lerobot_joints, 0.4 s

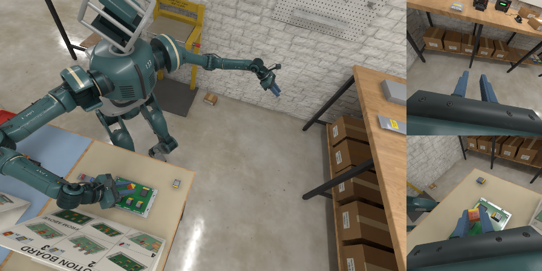R joints 99 78 -104 100 -44 60 -70, 454 -281 101, 18 73 -66, 98 -22 2, 23. L joints 12 60 17 88 -136 60 13, 526 642 122, 77 33 -55, 40 -92 1, 27. Torso joints 361. Base. Camera 764 -327 888, -32 46 -83, 68 72 13
{"right_j1.pos": 98.9, "right_j2.pos": 77.9, "right_j3.pos": -103.7, "right_j4.pos": 100.4, "right_j5.pos": -44.2, "right_j6.pos": 60.2, "right_j7.pos": -70.2, "right_grip.pos": 21, "left_j1.pos": 12.4, "left_j2.pos": 60.1, "left_j3.pos": 17.2, "left_j4.pos": 87.7, "left_j5.pos": -135.5, "left_j6.pos": 60.0, "left_j7.pos": 12.8, "left_grip.pos": 24, "t1.pos": 361.2, "forward.pos": 0.0, "left.pos": 0.0, "turn_left.pos": 0.0}

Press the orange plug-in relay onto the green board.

{"right_j1.pos": 96.1, "right_j2.pos": 71.0, "right_j3.pos": -101.9, "right_j4.pos": 91.4, "right_j5.pos": -40.4, "right_j6.pos": 74.0, "right_j7.pos": -85.2, "right_grip.pos": 0, "left_j1.pos": 12.4, "left_j2.pos": 60.1, "left_j3.pos": 17.2, "left_j4.pos": 87.7, "left_j5.pos": -135.5, "left_j6.pos": 60.0, "left_j7.pos": 12.8, "left_grip.pos": 24, "t1.pos": 360.9, "forward.pos": 0.0, "left.pos": 0.1, "turn_left.pos": 0.0}
